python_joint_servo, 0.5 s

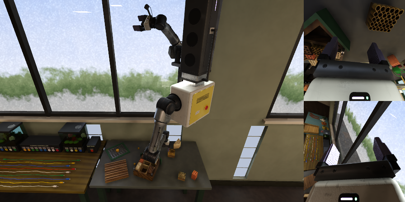R joints 142 -8 -60 60 57 -75 17, 400 175 1212, 90 44 -1, 36 -72 59, 94. L joints -2 25 -62 109 9 -86 9, 186 79 129, 0 0 -100, -81 -58 0, 81. Torso joints 702. Base. Camera -566 891 1189, 67 -59 -44, -66 -75 0
right.servo_j([2.483, -0.136, -1.054, 1.048, 0.987, -1.303, 0.296])
right.gripper.move(0.094)
left.servo_j([-0.043, 0.431, -1.086, 1.899, 0.155, -1.497, 0.165])
left.gripper.move(0.081)
torso.move(0.702)
base.move(0.000, 0.000, 0.000)

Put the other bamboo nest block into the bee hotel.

right.servo_j([2.483, -0.136, -1.054, 1.048, 0.986, -1.302, 0.297])
left.servo_j([-0.064, 0.219, -1.147, 1.684, 0.032, -1.456, 0.252])
